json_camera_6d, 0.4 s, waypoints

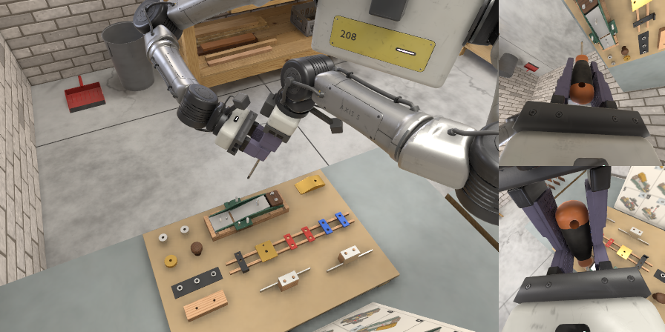R 37 -43 779, 86 50 8, -35 71 -61, 32. L 49 -62 750, -31 53 79, -35 71 -61, 33. Base. Camera 808, 0 -65 -76
{"right": {"position": [0.037, -0.043, 0.779], "rotation": [0.362, -0.500, -0.786, -0.353, 0.707, -0.613], "gripper": 0.032}, "left": {"position": [0.049, -0.062, 0.750], "rotation": [0.885, 0.465, 0.030, -0.351, 0.707, -0.614], "gripper": 0.033}, "base": [0.000, 0.000, 0.000]}

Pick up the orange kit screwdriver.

{"right": {"position": [0.037, -0.043, 0.779], "rotation": [0.362, -0.501, -0.786, -0.352, 0.708, -0.613], "gripper": 0.052}, "left": {"position": [0.049, -0.061, 0.750], "rotation": [0.885, 0.465, 0.031, -0.350, 0.707, -0.615], "gripper": 0.000}, "base": [0.000, 0.000, 0.000]}
